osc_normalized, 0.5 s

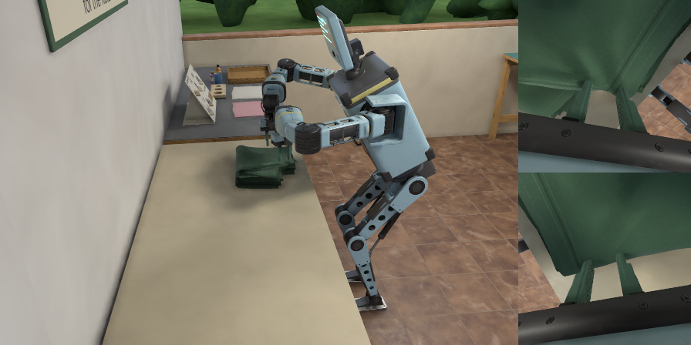R 474 -93 889, 0 0 -100, 100 0 0, 33. L 432 78 889, 0 0 -100, -94 -34 0, 35. Base. Camera 619 1917 1764, -3 -89 -46, -100 5 -3

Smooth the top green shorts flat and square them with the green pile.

[0.467, 0.024, 0.101, 0.000, 0.001, 0.088, 0.16, 0.537, 0.173, 0.102, -0.004, 0.000, -0.156, 0.16, 0.000, 0.000, 0.000]
